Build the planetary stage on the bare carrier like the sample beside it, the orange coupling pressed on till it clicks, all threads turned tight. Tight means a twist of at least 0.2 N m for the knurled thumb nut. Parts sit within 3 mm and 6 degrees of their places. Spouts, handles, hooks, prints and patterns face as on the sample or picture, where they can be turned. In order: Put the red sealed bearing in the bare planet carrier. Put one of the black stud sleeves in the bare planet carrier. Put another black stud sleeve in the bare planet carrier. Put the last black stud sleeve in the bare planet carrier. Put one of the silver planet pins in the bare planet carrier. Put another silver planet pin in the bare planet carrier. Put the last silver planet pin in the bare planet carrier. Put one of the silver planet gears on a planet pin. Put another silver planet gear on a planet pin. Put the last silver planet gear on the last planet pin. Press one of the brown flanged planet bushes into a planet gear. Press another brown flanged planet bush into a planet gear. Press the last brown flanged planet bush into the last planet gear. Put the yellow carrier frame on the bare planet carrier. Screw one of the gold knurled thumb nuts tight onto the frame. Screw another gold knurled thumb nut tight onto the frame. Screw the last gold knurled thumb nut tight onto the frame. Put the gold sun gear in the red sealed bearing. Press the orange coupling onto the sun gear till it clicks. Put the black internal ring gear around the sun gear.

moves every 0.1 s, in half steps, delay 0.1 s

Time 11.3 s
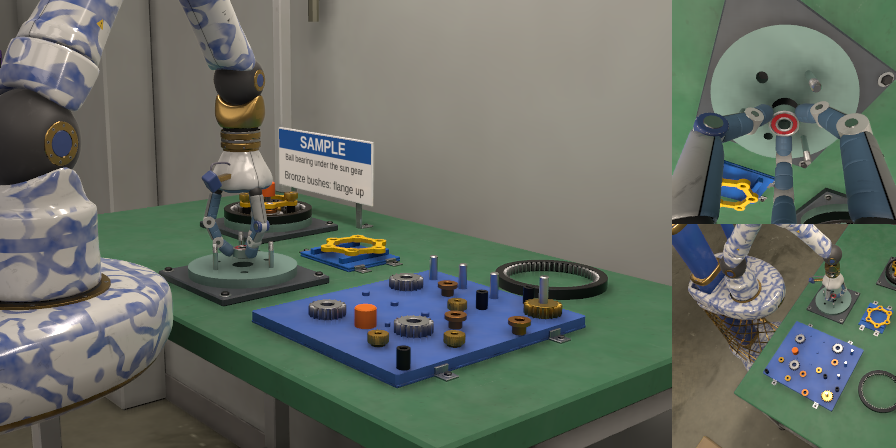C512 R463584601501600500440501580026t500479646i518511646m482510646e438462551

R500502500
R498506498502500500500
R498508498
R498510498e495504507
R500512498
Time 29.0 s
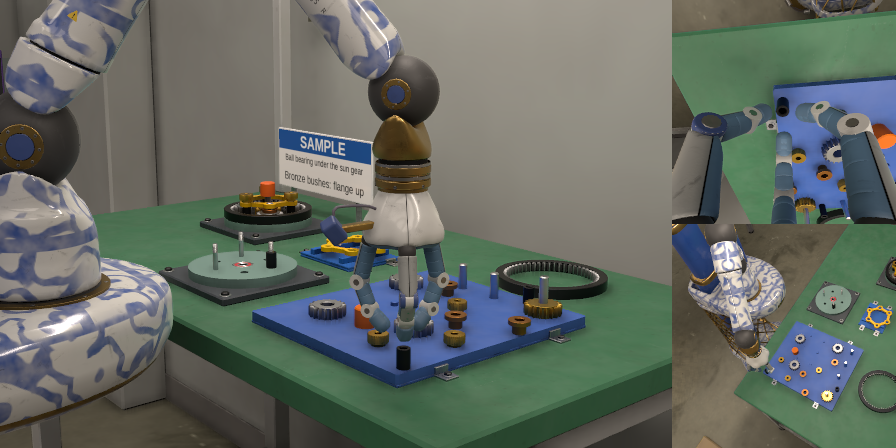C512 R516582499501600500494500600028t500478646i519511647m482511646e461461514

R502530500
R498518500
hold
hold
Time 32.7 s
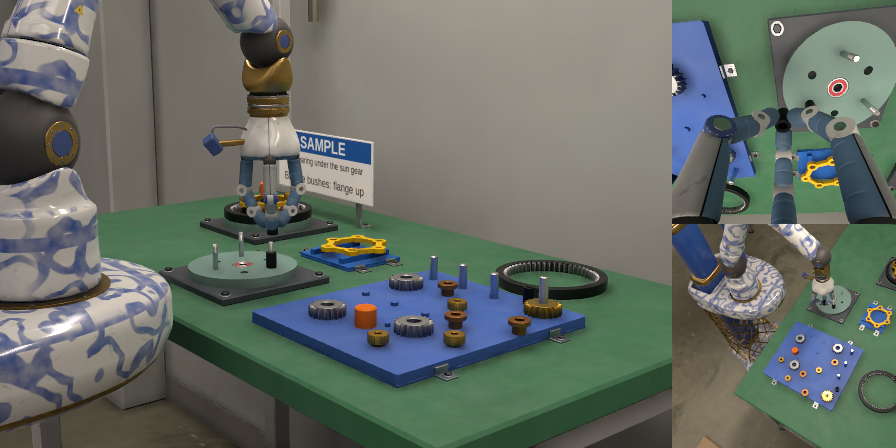C512 R472569591501600499495501600011t500486646i510506646m488507646e432456543

R454506593
R462508578
R473510557
R481514540
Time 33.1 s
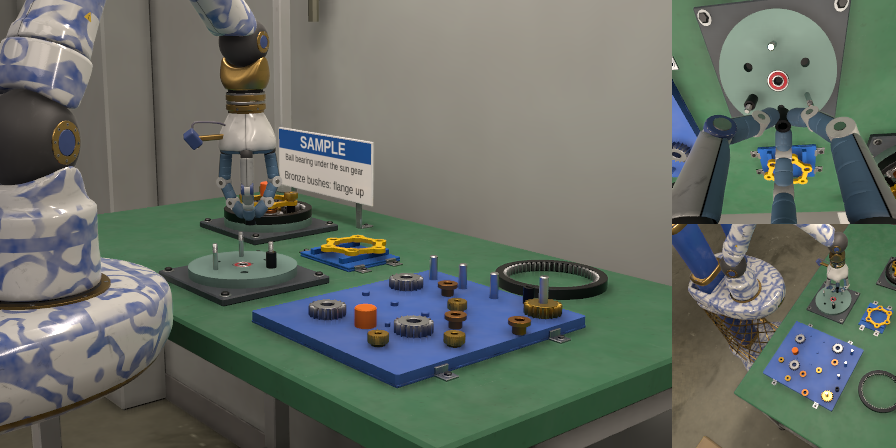C512 R464570607501600499495501600011t500486646i510506646m488507646e431459551

R489512525
hold
R500500502
hold
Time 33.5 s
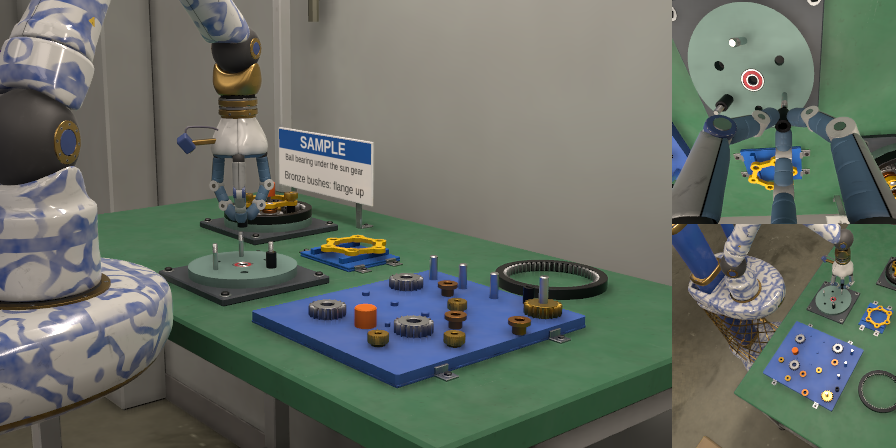C512 R461573613501600500495501600011t500486646i510506646m488507646e431462555

hold
R498504500
R496508498
R496512498500500502500
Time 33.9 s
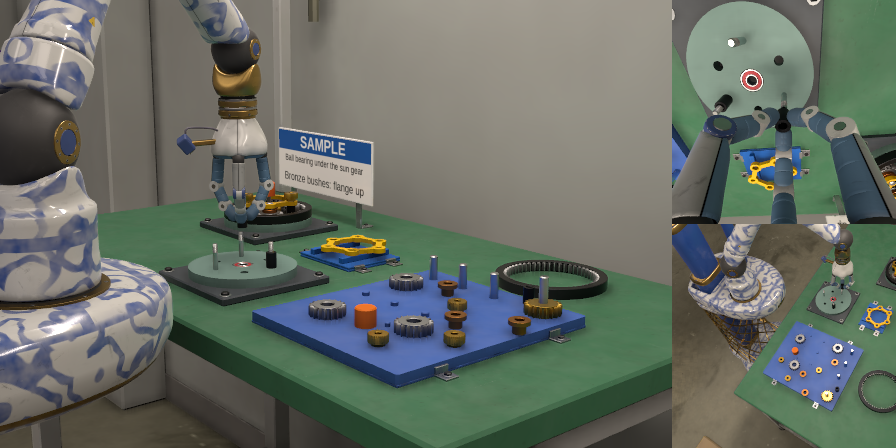C512 R461573613501600500495500600011t500486646i510506646m488507646e431462555

R498514500
R500518500
R500522500
R500528498
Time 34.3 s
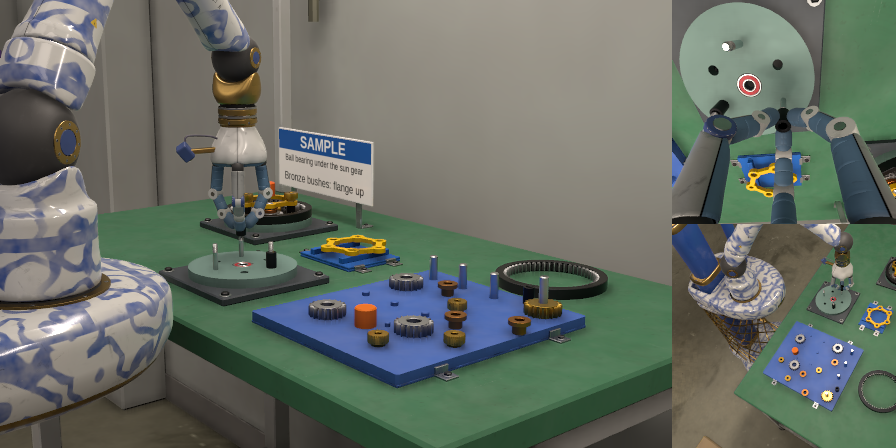C512 R461577613501600500495500600011t500486646i510506646m488507646e432463556

R500530498
R500528500
R500522500
R500516500
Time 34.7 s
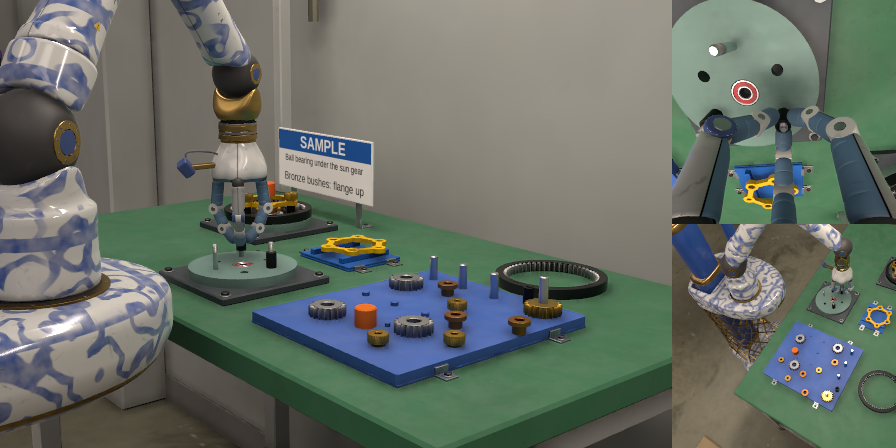C512 R461583613500600500495500600011t500486646i510506646m488507646e433465559

R500512500
hold
Ri487494493m514494492
hold
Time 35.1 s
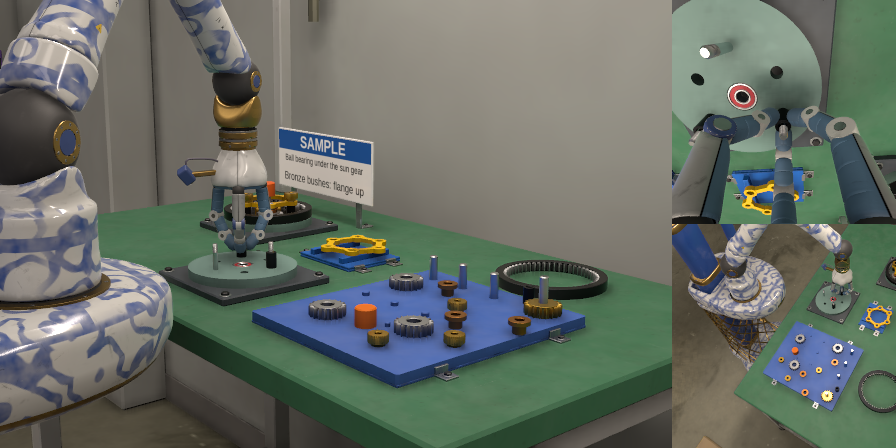C512 R461585613500600500495500600011t500486646i510506646m488507646e433466560

hold
Rt500504498i493497497m507497497
R500496500t500499500i499500500m500499500
R500492500i501500500m499500500
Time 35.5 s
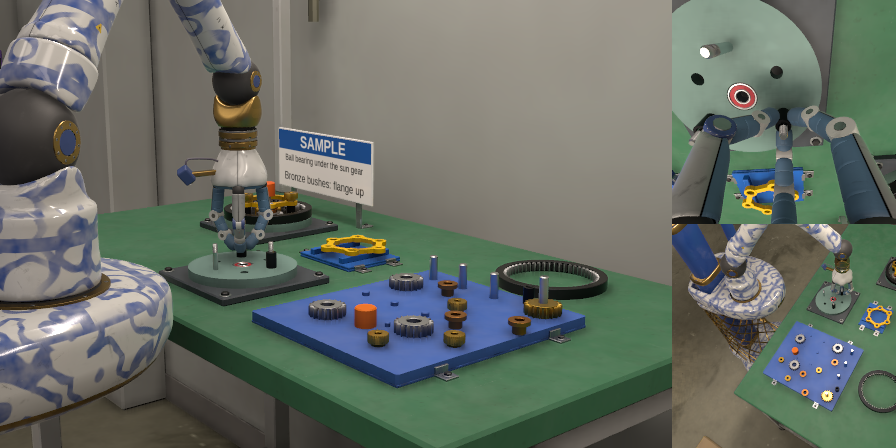C512 R461585613500600500495500600011t500486646i511506647m488507646e433466560

R500486500t500499500i501501500m499501500
R500466500t500498499i501501499m499501499
R504446497500502500500t500497499i502501499m498501499
R533438482500508500500t500494501i506504500m495503500
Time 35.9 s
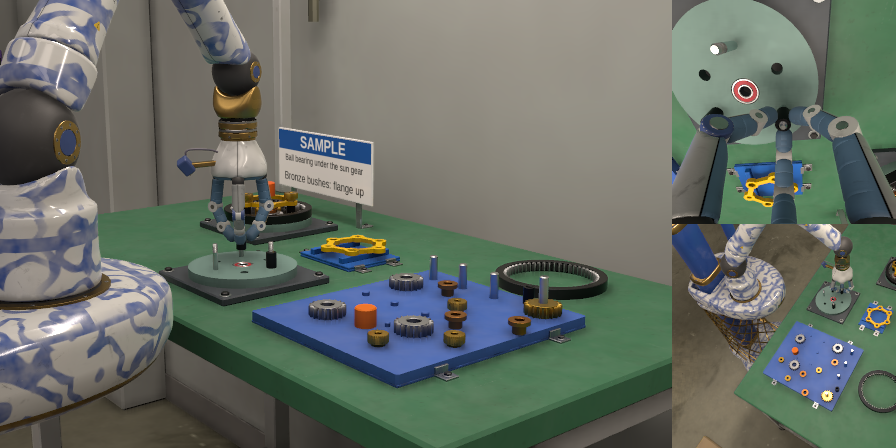C512 R461580613501600500495500600016t500483645i513507647m486508646e433465559

R563444466500516500500t500496501
R584460454500520500500t500497501
R593474451500522500500i502501500
R597484450500522500500
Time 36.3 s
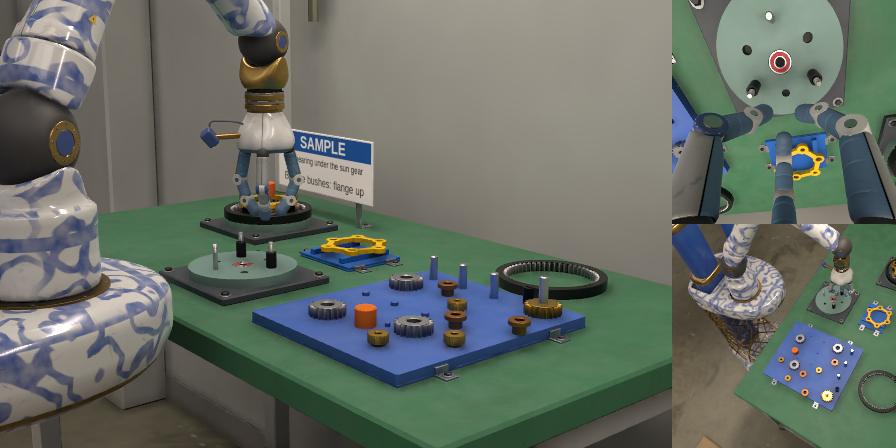C512 R477569605501600500508500600027t500479646i518511647m481511647e436460550

R599490448500520500500e531506492
R598494446500520500500
R597496448498522500500
R599498448500522498500
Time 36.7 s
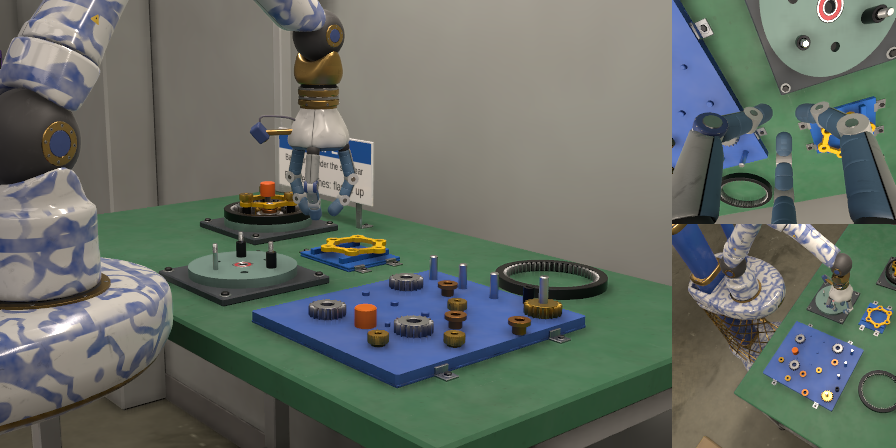C512 R494567595500600500521500598028t500478646i519511647m481511647e441462549

R599500448500520498500
R597500448500520498500
R597502448500520500500
R597506448500522500500
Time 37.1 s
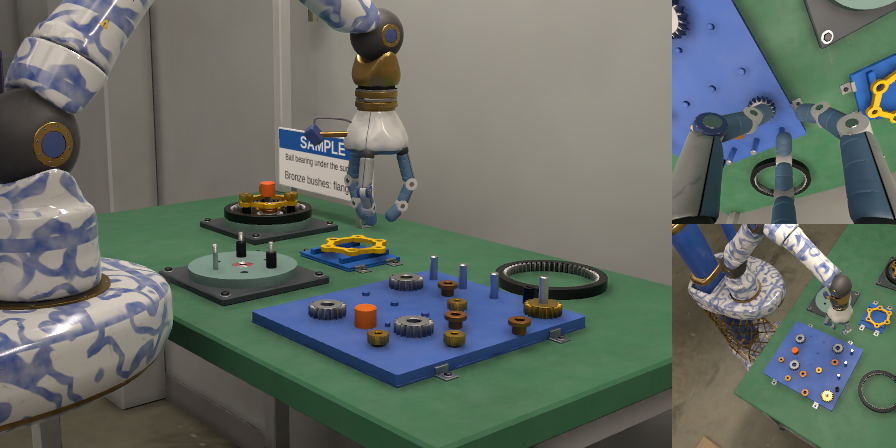C512 R515567584500600500536500593028t500478646i519511647m481511647e451466548

R598508446500522500500
R597510448500520498500
R597512448500520498500
R597514448500522498500
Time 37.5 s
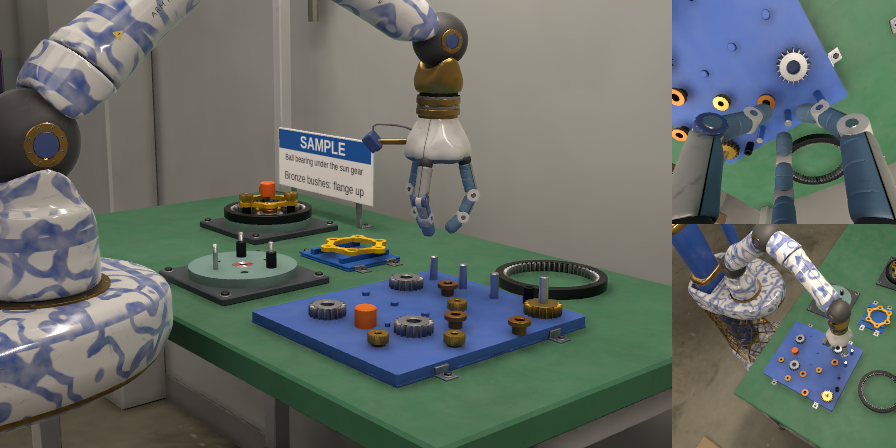C512 R535569573500600500549500587028t500478646i519511647m481511647e464474546

R597518448500522498500
R595524449500520498500
R591532453500520498500
R571538463500520498500
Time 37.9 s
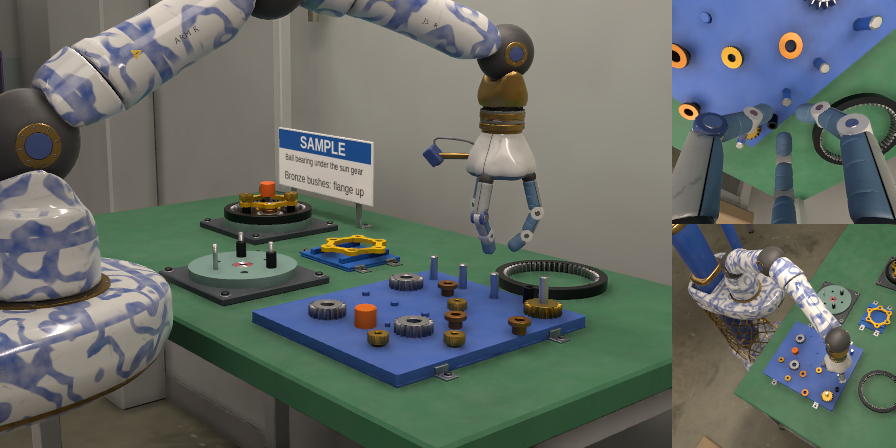C512 R555573562500600500562500579028t500478646i519511647m481511647e477487543

R548540474500520498500
R522526487500514498500
hold
hold
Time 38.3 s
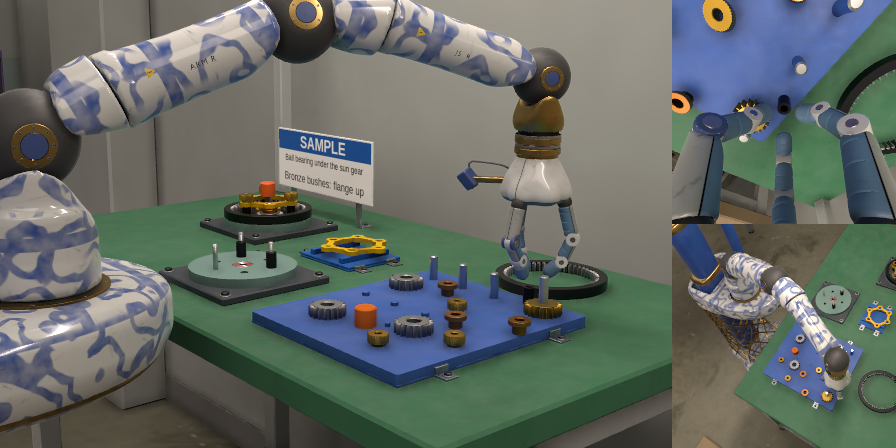C512 R564580558500600500571500571028t500478646i519511647m481511647e486500540

R500498502
hold
R500502500
R500518500
R498534500
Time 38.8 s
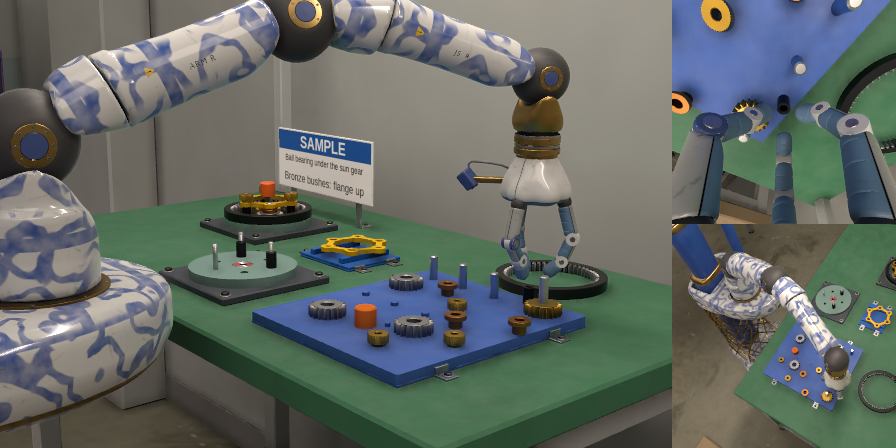C512 R564580558501600500571500571028t500478646i519511647m481511647e486500540

R498536500
R498528500
R500516500
hold
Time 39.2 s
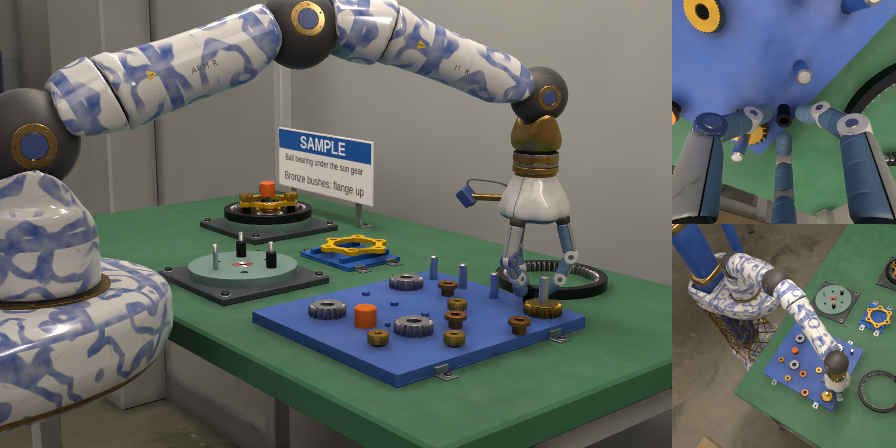C512 R563586558501600500571500571028t500478646i519511647m481511647e487502540

hold
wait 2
Rt500503500i498498500m502499500
Rt500505500i496497500m504498500
Rt500505500i496497500m504498500
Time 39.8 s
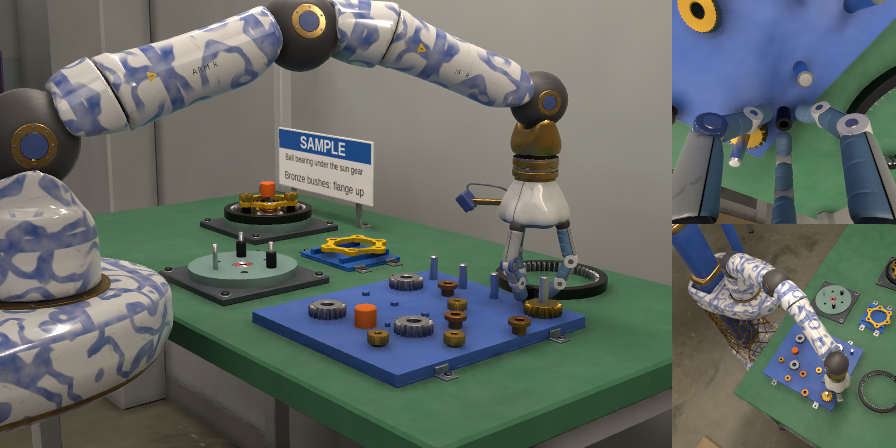C512 R563587558501600500571500571027t500479647i518511647m481511647e487502540

Rt500505500i495498500m504497500
Rt500505500i495498500m504497500
Rt500505500i495498500m504497500
Rt500500499i500499500m505498500
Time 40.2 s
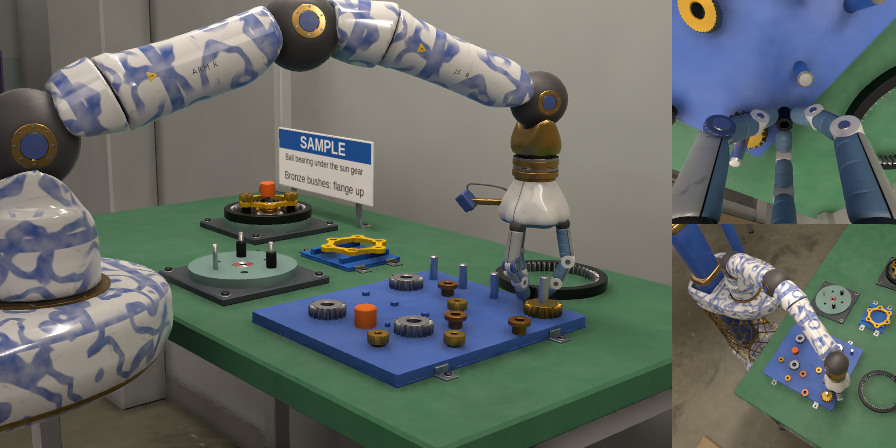C512 R563587558501600500571500571015t500485647i513508647m486508647e487502540

Rt500502499i497497498m503499499
Rt500507497i491494495m507496496
Rt500509496i488494493m509495494
R500496500i489494494
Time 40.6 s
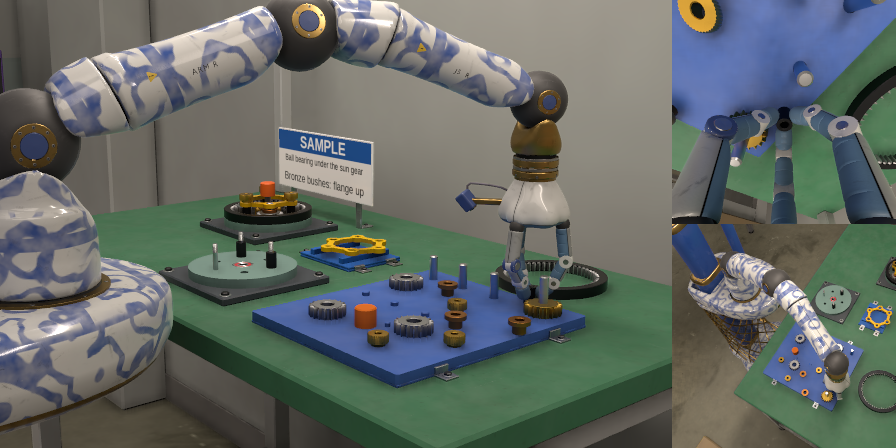C512 R563587558501600500571500571012t500486647i513507647m488507647e487502540

R500480500
R496462501
R475448507500496500500
R452446516500492500500e458430517
